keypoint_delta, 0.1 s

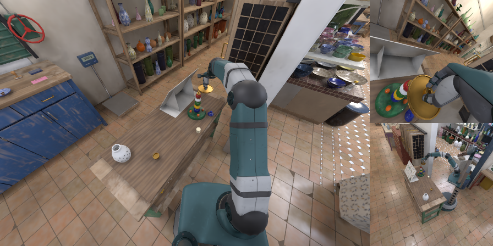R 144 520 736, 0 100 0, -3 0 100, 16, tips 15 31 125, 21 61 125, 4 63 125. Base. Head 7 52. Camera 847, 0 79 62, 100 0 0

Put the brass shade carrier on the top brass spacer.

R516510522499501517501500488t503524492i499486495m501490496 B500500500
